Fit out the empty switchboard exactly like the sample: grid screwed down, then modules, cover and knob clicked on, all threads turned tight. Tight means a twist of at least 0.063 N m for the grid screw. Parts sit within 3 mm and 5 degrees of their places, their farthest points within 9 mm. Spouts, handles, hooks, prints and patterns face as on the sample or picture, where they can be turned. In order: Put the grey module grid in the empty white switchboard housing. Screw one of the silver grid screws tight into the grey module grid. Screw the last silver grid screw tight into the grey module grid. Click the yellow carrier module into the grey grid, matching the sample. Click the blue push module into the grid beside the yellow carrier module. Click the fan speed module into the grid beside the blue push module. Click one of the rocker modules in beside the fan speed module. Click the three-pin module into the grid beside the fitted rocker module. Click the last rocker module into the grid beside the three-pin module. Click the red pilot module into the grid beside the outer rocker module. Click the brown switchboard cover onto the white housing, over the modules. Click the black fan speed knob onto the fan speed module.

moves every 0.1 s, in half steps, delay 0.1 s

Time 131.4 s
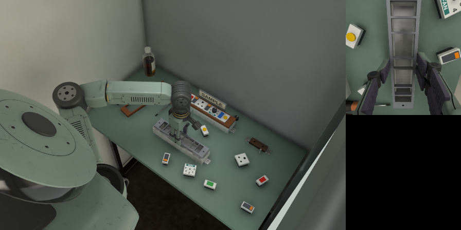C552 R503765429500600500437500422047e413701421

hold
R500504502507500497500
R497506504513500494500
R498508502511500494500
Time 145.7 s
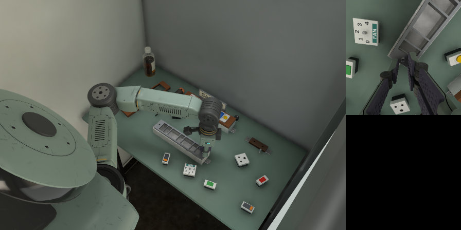C552 R526767411500600500501500600017e437711428

R497500506500388500500
R497502506500388500500
R495500505500384500500
R493500503500386498500
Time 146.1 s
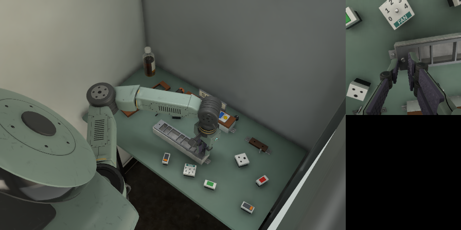C552 R525767413500600500425500566017e437710428

R494500501500386498500
R494500501500386500500
R494500499500384500500
R494500497500386500500
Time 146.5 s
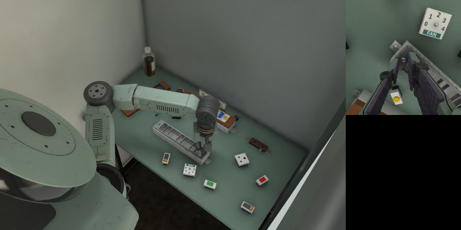C552 R524767413500600500401500486017e435708428

R494500497500388500500
R496500497500388500500
R497500495500384500500e496496499
R497500493500384498500
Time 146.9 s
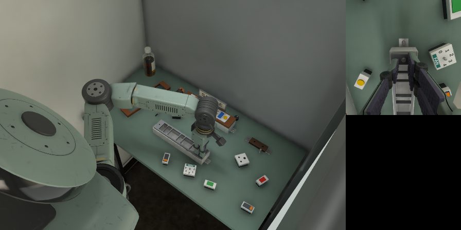C552 R523767412500600500445500416017e434705428

R499500494500386498500
R501500494500386500500
R503500493498384500500
R503500494500386500500
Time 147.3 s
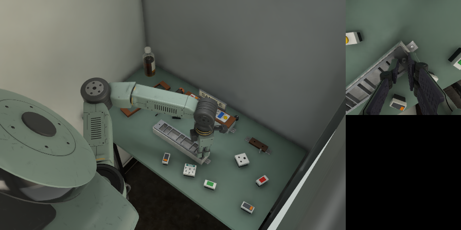C552 R523767411500600500539500408017e434702427

R503500494500384500500
R505500497500384500500
R506500499500386500500e506490499
R506500499500388500500
